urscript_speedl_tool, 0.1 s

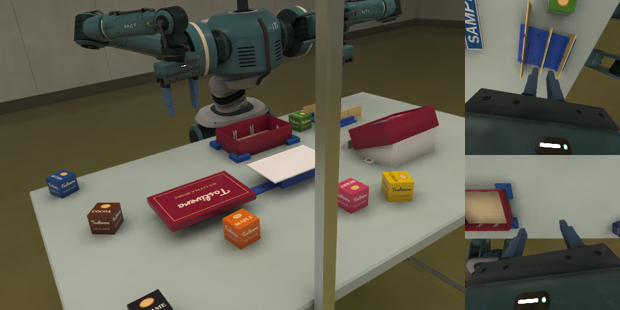R -150 305 971, 0 100 0, -72 0 -70, 66. L 292 353 1239, 0 100 0, -53 0 85, 18. Base. Camera 469, -3 42 91, 100 8 0

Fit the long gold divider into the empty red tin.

speedl(in_tool([0.000, 0.000, 0.000, 0.00, 0.00, 0.00]), a=5) # right
rq_move(102) # right
speedl(in_tool([0.000, 0.000, 0.000, 0.00, 0.00, 0.00]), a=5) # left
rq_move(213) # left
set_base([0.138, 0.009, -0.10])
